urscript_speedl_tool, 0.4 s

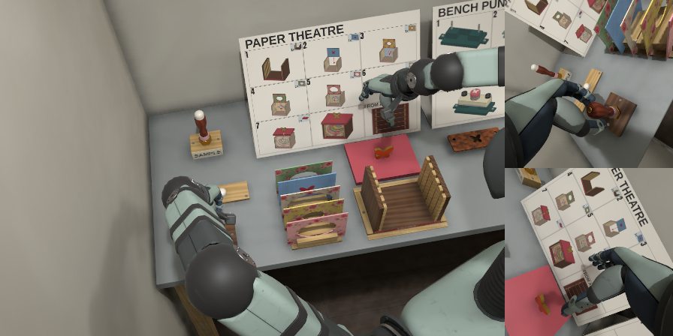R 214 902 775, 0 100 0, -51 0 86, 81, tips 13 -10 103, 18 89 104, 3 90 105, -11 90 102. L -157 954 541, -2 98 -18, -17 -18 -97, 36, tips 13 -15 104, 20 -63 106, 5 -64 106, -9 -34 55. Base. Camera 1856, -6 82 57, 100 8 0

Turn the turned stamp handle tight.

speedl(in_tool([0.000, 0.000, 0.000, 0.00, 0.00, 0.00]), a=5) # right
rq_move(0) # right
set_thumb([0.000, 0.000, 0.000]) # right
set_index([0.000, 0.000, 0.000]) # right
set_middle([0.000, 0.000, 0.000]) # right
set_ring([0.000, 0.000, 0.000]) # right
speedl(in_tool([-0.002, 0.005, 0.002, 0.00, 0.36, -2.02]), a=5) # left
rq_move(141) # left
set_thumb([0.000, 0.000, 0.000]) # left
set_index([0.000, 0.000, 0.000]) # left
set_middle([0.000, 0.000, 0.000]) # left
set_ring([0.000, 0.000, 0.000]) # left
set_base([0.000, 0.000, 0.000])
